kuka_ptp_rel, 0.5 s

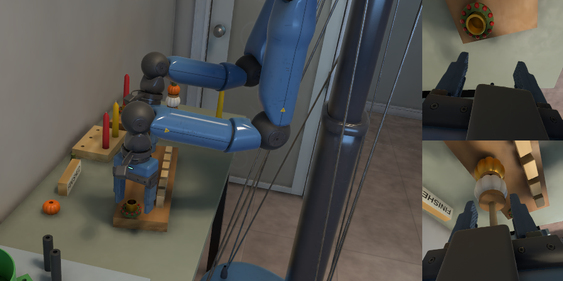R joints -42 13 91 10 -92 142, 413 135 138, 4 27 -96, -99 15 0, 52. L joints 25 -7 110 0 -103 -128, 361 347 102, 0 0 -100, -97 23 0, 71. Torso joints 792. Base. Camera 61 1308 803, 12 -88 -46, -98 -19 11

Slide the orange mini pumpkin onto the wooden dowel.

R: PTP_REL {A1 3.33, A2 0.07, A3 5.92, A4 0.54, A5 -9.88, A6 -9.82}
L: PTP_REL {A1 -8.50, A2 7.59, A3 -9.50, A4 -3.94, A5 5.34, A6 -5.45}
L: GRIP(64.0)
